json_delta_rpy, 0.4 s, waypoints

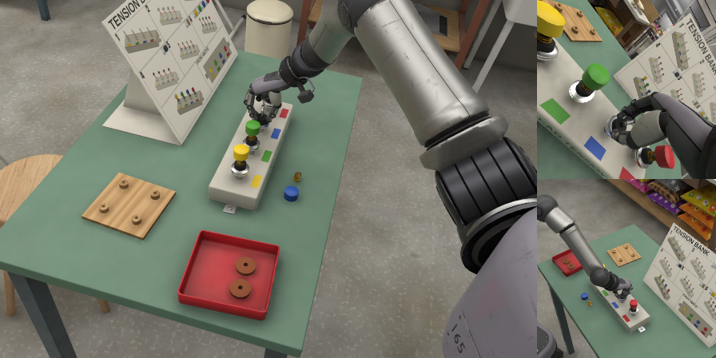R 273 -637 81, 0 0 -100, 94 -34 0, 17, tips 12 24 104, 20 53 106, 5 54 105, -8 36 47. Base. Camera 399 200 724, -13 -70 -70, -99 9 10

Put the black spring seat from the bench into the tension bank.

{"arm": {"position": {"x": 0.0, "y": -0.1, "z": -0.3}, "grip": 0.31, "thumb": {"thumb_x": -0.2, "thumb_y": -4.6, "thumb_z": 0.2}, "index": {"index_x": 0.1, "index_y": 5.5, "index_z": 0.1}, "middle": {"middle_x": 0.0, "middle_y": 4.5, "middle_z": 0.2}, "ring": {"ring_x": 0.0, "ring_y": 0.0, "ring_z": -0.1}}, "base": {"forward": 0.1, "left": 0.1, "turn_left": 0.0}}
